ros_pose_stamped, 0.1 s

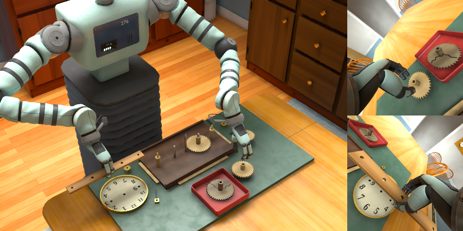R 413 -266 136, 0 0 -100, 100 0 0, 27, tips 13 19 104, 18 59 105, 4 59 105. L 603 173 103, 0 0 -100, -100 0 0, 29, tips 12 -19 104, 20 -60 105, 5 -60 105. Base. Camera 1453 -682 1264, -64 43 -63, 58 81 -3
right_pose: {position: {x: 0.4130, y: -0.2657, z: 0.1360}, orientation: {x: 0.709, y: 0.706, z: -0.001, w: 0.001}}
right_gripper: {position: 0.0267}
right_thumb: {thumb_x: 0.0128, thumb_y: 0.0195, thumb_z: 0.1044}
right_index: {index_x: 0.0179, index_y: 0.0586, index_z: 0.1050}
right_middle: {middle_x: 0.0035, middle_y: 0.0590, middle_z: 0.1050}
left_pose: {position: {x: 0.6033, y: 0.1733, z: 0.1029}, orientation: {x: -0.706, y: 0.708, z: 0.000, w: 0.000}}
left_gripper: {position: 0.0287}
left_thumb: {thumb_x: 0.0124, thumb_y: -0.0189, thumb_z: 0.1041}
left_index: {index_x: 0.0201, index_y: -0.0603, index_z: 0.1052}
left_middle: {middle_x: 0.0049, middle_y: -0.0600, middle_z: 0.1055}
base: {forward: 0.0000, left: 0.0000, turn_left: 0.000}

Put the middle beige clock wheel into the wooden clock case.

right_pose: {position: {x: 0.4127, y: -0.2656, z: 0.1363}, orientation: {x: 0.708, y: 0.706, z: -0.001, w: 0.001}}
right_gripper: {position: 0.0121}
right_thumb: {thumb_x: 0.0139, thumb_y: 0.0384, thumb_z: 0.0994}
right_index: {index_x: 0.0168, index_y: 0.0470, index_z: 0.1022}
right_middle: {middle_x: 0.0037, middle_y: 0.0535, middle_z: 0.1032}
left_pose: {position: {x: 0.6192, y: 0.1764, z: 0.0924}, orientation: {x: -0.706, y: 0.708, z: -0.003, w: 0.000}}
left_gripper: {position: 0.0288}
left_thumb: {thumb_x: 0.0125, thumb_y: -0.0186, thumb_z: 0.1041}
left_index: {index_x: 0.0202, index_y: -0.0596, index_z: 0.1052}
left_middle: {middle_x: 0.0049, middle_y: -0.0599, middle_z: 0.1055}
base: {forward: 0.0001, left: 0.0000, turn_left: 0.000}
